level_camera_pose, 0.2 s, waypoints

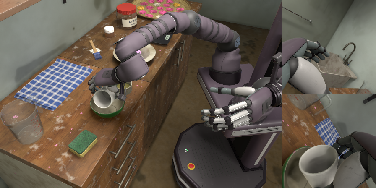R -140 662 710, -6 94 35, -97 -14 20, 67, tips 16 2 140, 21 85 141, 3 83 140, -13 76 135, -27 81 121. L 187 448 455, -90 31 30, 37 20 91, 114, tips 15 24 137, 21 -109 141, 4 -109 141, -13 -110 136, -28 -111 118. Camera 772, 0 68 73, 100 0 0
R465665428494594535403486520067t500500500i500500500m500500500r500500500l500500500 L547612364410531530537520591114t500500500i500500500m500500500r500500500l500500500

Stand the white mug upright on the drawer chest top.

R465658428494594535403486520052t500534496i499477496m501490499r500502501
